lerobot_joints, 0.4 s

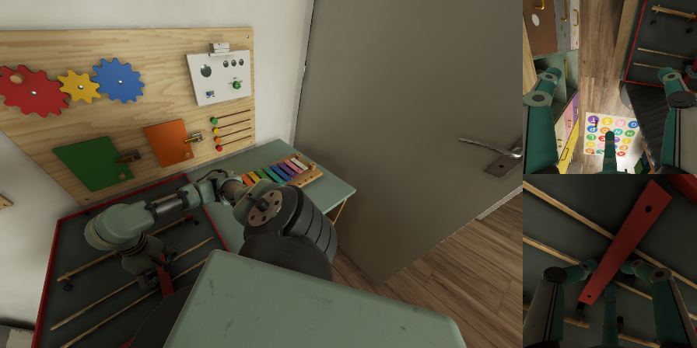R joints 48 40 -56 122 117 -138 70, 401 -196 23, 0 0 -100, 64 77 0, 36, tips 0 -29 147, 22 13 146, -20 12 147. L joints 113 19 -103 70 -105 113 -78, 578 117 291, 0 0 -100, 0 -100 0, 142, tips 0 82 147, 71 -41 147, -71 -41 147. Torso joints 248. Base. Head -75 41. Camera 48 -82 592, 20 -72 -66, -96 -27 0
{"right_j1.pos": 47.6, "right_j2.pos": 40.2, "right_j3.pos": -56.1, "right_j4.pos": 121.5, "right_j5.pos": 116.8, "right_j6.pos": -138.2, "right_j7.pos": 69.7, "right_grip.pos": 26, "right_thumb_x.pos": 0.0, "right_thumb_y.pos": -28.8, "right_thumb_z.pos": 147.1, "right_index_x.pos": 22.1, "right_index_y.pos": 13.4, "right_index_z.pos": 146.3, "right_middle_x.pos": -20.3, "right_middle_y.pos": 12.5, "right_middle_z.pos": 147.2, "left_j1.pos": 113.0, "left_j2.pos": 19.0, "left_j3.pos": -103.3, "left_j4.pos": 70.0, "left_j5.pos": -105.1, "left_j6.pos": 113.1, "left_j7.pos": -78.2, "left_grip.pos": 100, "left_thumb_x.pos": 0.0, "left_thumb_y.pos": 82.0, "left_thumb_z.pos": 146.6, "left_index_x.pos": 71.1, "left_index_y.pos": -41.0, "left_index_z.pos": 146.5, "left_middle_x.pos": -71.1, "left_middle_y.pos": -41.0, "left_middle_z.pos": 146.5, "t1.pos": 248.3, "forward.pos": 0.0, "left.pos": 0.0, "turn_left.pos": 0.0, "pan.pos": -74.6, "tilt.pos": 41.4}

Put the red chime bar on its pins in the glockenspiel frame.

{"right_j1.pos": 47.6, "right_j2.pos": 40.2, "right_j3.pos": -56.1, "right_j4.pos": 121.5, "right_j5.pos": 116.7, "right_j6.pos": -138.1, "right_j7.pos": 69.7, "right_grip.pos": 11, "right_thumb_x.pos": 0.0, "right_thumb_y.pos": -17.2, "right_thumb_z.pos": 143.2, "right_index_x.pos": 14.6, "right_index_y.pos": 6.5, "right_index_z.pos": 143.4, "right_middle_x.pos": -13.7, "right_middle_y.pos": 7.1, "right_middle_z.pos": 143.5, "left_j1.pos": 113.1, "left_j2.pos": 19.1, "left_j3.pos": -103.3, "left_j4.pos": 70.0, "left_j5.pos": -105.1, "left_j6.pos": 113.1, "left_j7.pos": -78.2, "left_grip.pos": 100, "left_thumb_x.pos": 0.0, "left_thumb_y.pos": 82.0, "left_thumb_z.pos": 146.6, "left_index_x.pos": 71.1, "left_index_y.pos": -41.0, "left_index_z.pos": 146.5, "left_middle_x.pos": -71.1, "left_middle_y.pos": -41.0, "left_middle_z.pos": 146.5, "t1.pos": 248.3, "forward.pos": 0.1, "left.pos": 0.0, "turn_left.pos": 0.0, "pan.pos": -74.4, "tilt.pos": 41.5}
